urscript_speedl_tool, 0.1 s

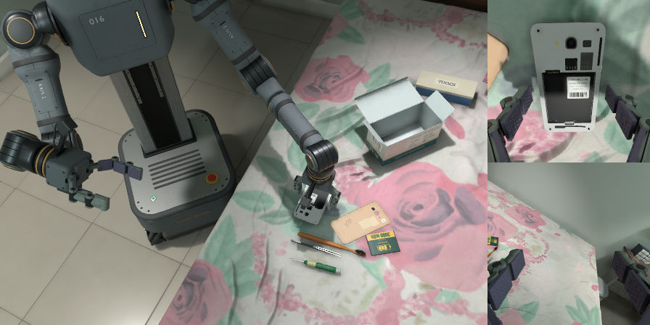R -291 703 449, 92 13 -36, -25 -50 -83, 106. L 81 1182 692, -4 100 8, -90 -7 44, 92. Camera 1204, -9 82 57, 99 11 0

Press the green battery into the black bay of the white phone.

speedl(in_tool([0.000, 0.000, 0.000, 0.00, 0.00, 0.00]), a=5) # right
rq_move(0) # right
speedl(in_tool([0.000, 0.000, 0.000, 0.00, 0.00, 0.00]), a=5) # left
rq_move(89) # left
